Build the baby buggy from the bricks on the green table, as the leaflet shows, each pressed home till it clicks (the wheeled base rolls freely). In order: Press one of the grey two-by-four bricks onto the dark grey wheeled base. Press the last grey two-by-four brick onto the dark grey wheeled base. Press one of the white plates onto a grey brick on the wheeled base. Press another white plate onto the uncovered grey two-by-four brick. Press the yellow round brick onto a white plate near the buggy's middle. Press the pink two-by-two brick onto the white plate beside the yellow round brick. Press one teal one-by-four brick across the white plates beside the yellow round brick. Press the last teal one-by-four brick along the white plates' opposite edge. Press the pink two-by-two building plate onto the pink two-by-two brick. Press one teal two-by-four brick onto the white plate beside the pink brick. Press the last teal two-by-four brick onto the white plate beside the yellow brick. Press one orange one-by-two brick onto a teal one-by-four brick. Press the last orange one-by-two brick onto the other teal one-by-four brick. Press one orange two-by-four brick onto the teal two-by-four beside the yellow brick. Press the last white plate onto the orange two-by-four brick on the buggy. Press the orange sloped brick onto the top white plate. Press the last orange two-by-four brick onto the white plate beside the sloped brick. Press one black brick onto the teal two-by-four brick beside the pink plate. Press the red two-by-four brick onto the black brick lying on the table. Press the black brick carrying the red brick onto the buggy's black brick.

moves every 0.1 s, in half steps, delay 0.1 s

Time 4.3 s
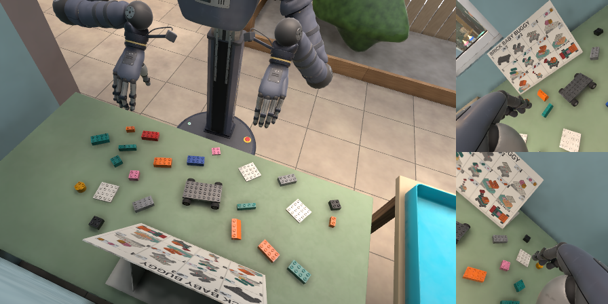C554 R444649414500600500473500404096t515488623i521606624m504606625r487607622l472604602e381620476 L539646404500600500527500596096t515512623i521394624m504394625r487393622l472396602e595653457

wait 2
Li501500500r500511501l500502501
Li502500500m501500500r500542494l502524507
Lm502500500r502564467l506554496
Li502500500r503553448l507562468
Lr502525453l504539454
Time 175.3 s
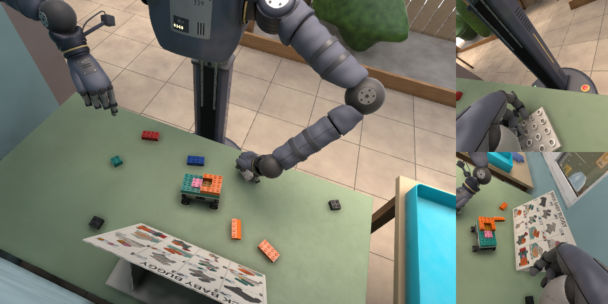C554 R432634386500600499563500422028t515517624i515576626m507544574r490540566l479539560e351585451 L538716390500600500547500412035t515488611i515418612m506456574r490459566l478461559e599613387

Li501507497m500500497
Lt500492497i501508497m500500497r500500497l501499498
Lt500491498m500500497r500500497l500499498
hold
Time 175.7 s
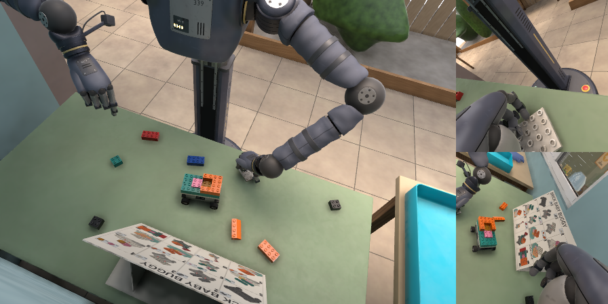C554 R432634386500600499563500422028t515517624i515576626m507544574r490540566l479539560e351585451 L538716390500600500547500412035t515488611i515419612m506456570r490460563l479460556e599613387

Lt500490498i501511498m500500497r499499498l500500498
L502498500
L502474500t500488497i501512497m500500497r500499498l500499498e508480501
L500444498500498500500
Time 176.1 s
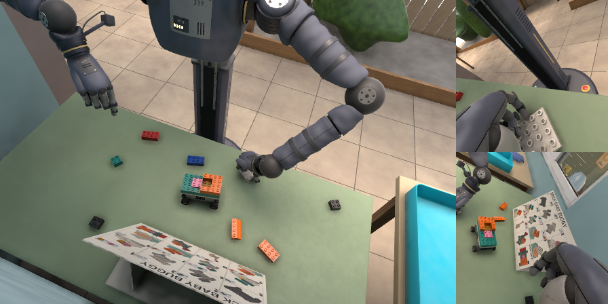C554 R432634386500600499563500422028t515517624i515576626m507544574r490540566l479539560e351585451 L538715390500600500547500412035t515488611i515419612m506456567r490459560l479460554e599613388

L496422499500486500500t501487498i502514497m500499498r500499498l500499498
L493416497500470500500t500486497m500499498r500499498
L486416490500462500500
L477422481500460500500
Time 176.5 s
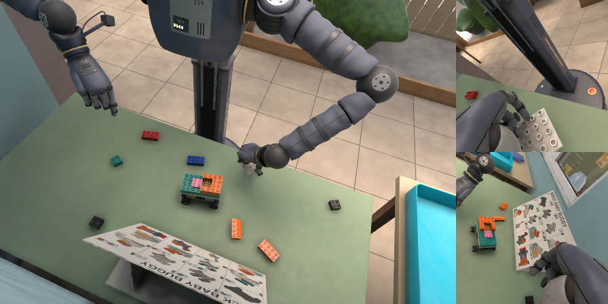C554 R432634386500600499563500422028t515517624i515576626m507544574r490540566l479539560e351584451 L538701390500600500556500417035t516488611i515419612m506456564r490458558l478459552e605604392

L463432469500460500500
L449446461502462500500t501486497i502515496m500500499r499499499l500500499
L440464455500462500500
L435478449500460500500e477502467
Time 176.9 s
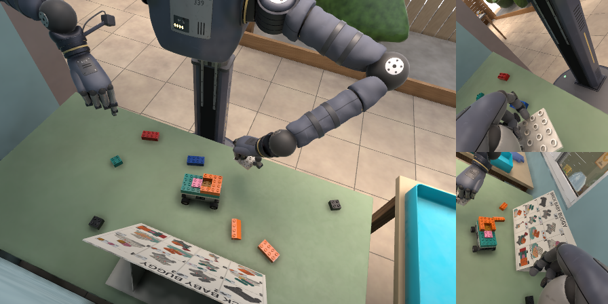C554 R432634386500600499563500422028t515517624i515576626m507544574r490540566l479539560e351584451 L530686384500600500578500437035t515487611i515418612m507455563r490457557l478459552e609599395

L433490448500460500500e469506460
L433498446500460500500e467510461
L431504448500460502500e463510459
L433508450498462502500
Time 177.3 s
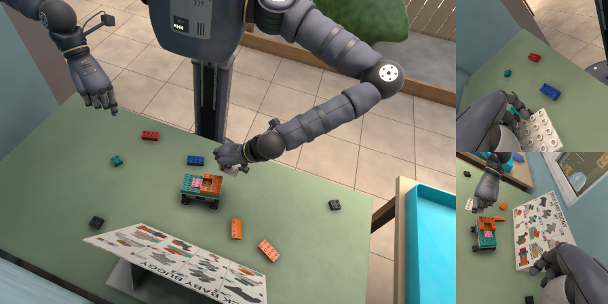C554 R432633386500600499563500422028t515517624i515576626m507544574r490540566l479539560e351585451 L516683373501600500593499463036t516488611i515419612m507455563r490457556l478459551e603601388

L447514462498468500500
L463518473498476500500
L482512487500486500500
L495504495
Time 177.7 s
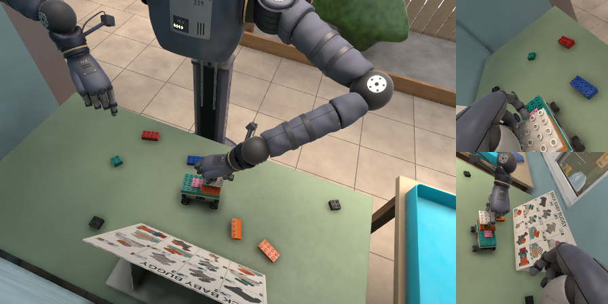C554 R432634385500600499563500422028t515517624i515576626m507544574r490540566l479539560e351585451 L505685365500600500599500484035t516488611i515419612m507455563r490457556l478459551e595603381

hold
hold
L500512498508502501500
L499522494516504499500
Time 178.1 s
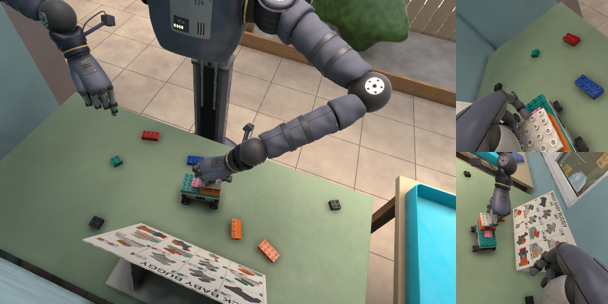C554 R432634386500600499563500422028t515517624i515576626m507544574r490540566l479539560e351585451 L504687364500600501599500488035t516488611i515419612m507455563r490457556l478459551e595603380

L499520494514502500500
L500510498
L500508502
L500510502
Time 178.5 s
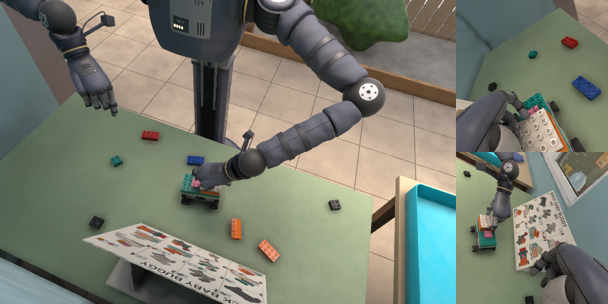C554 R432634385500600500563500422028t515517624i515576626m507544574r490540566l479539560e351585451 L504690363500600509599501486035t516488611i515419612m507455563r490457556l478459551e592606379

L500508500
hold
hold
hold
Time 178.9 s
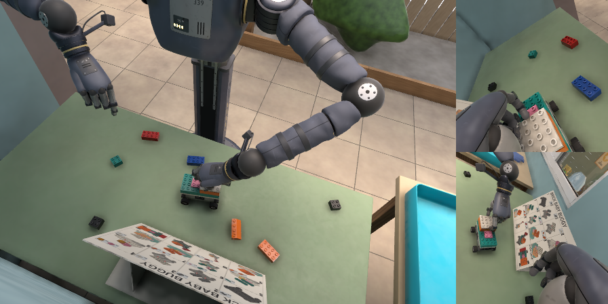C554 R432634386500600499563500422028t515517624i515576626m507544574r490540566l479539560e351584451 L503691363500600509599501487036t516487611i515418612m507455563r490457556l478459551e592607379

hold
L504512499
L502516500
L502520500
